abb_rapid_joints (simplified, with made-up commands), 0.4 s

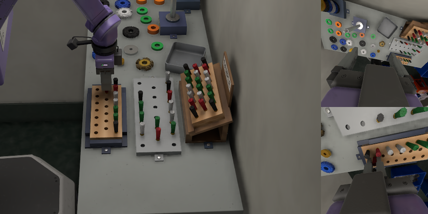R joints 149 -10 27 119 -4 -34 52, 391 -71 63, 0 -1 -100, -6 -100 1, 15. L joints 140 2 21 53 20 -108 50, 603 160 338, 0 0 -100, 0 -100 0, 94. Torso joints 686. Base. Camera 377 -1230 1082, 11 71 -69, 99 -12 3
T_ROB_R: MoveAbsJ [148.6,-9.7,26.9,119.0,-4.2,-34.3,51.5], v10, fine, tool0;
T_ROB_R: g_MoveTo 14.5;
T_ROB_L: MoveAbsJ [139.6,1.7,21.5,53.1,19.6,-108.0,50.5], v10, fine, tool0;
T_ROB_L: g_MoveTo 94.0;
Set_torso [685.7];
Set_base [0.0,0.0,0.0];

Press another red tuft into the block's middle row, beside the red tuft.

T_ROB_R: MoveAbsJ [151.1,-8.2,27.5,119.6,-3.3,-37.0,51.9], v30, fine, tool0;
T_ROB_R: g_MoveTo 27.1;
T_ROB_L: MoveAbsJ [139.7,1.7,21.5,53.2,19.6,-108.0,50.5], v10, fine, tool0;
Set_base [0.2,0.0,0.0];
